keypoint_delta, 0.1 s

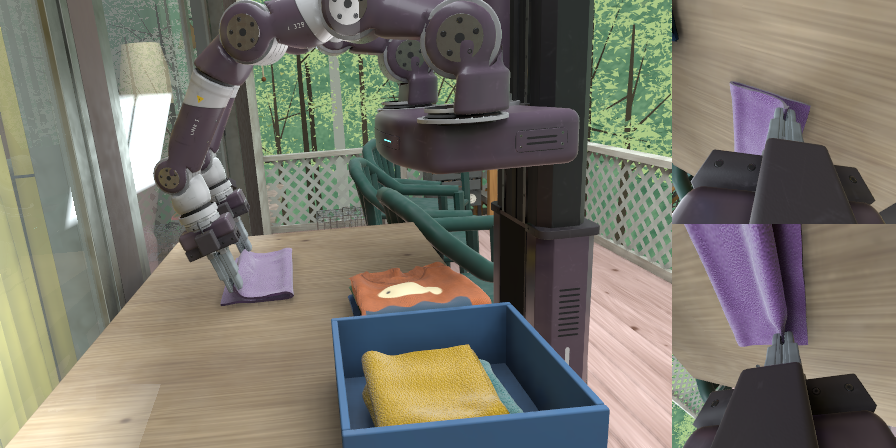R -234 335 1121, 32 95 3, -94 32 -7, 4. L -215 336 897, 32 95 2, -94 32 -8, 4. Base. Camera 373, -2 26 97, 100 8 0

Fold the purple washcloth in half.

R498501500495501500503498501 L499501500503499500494502499 B500500500
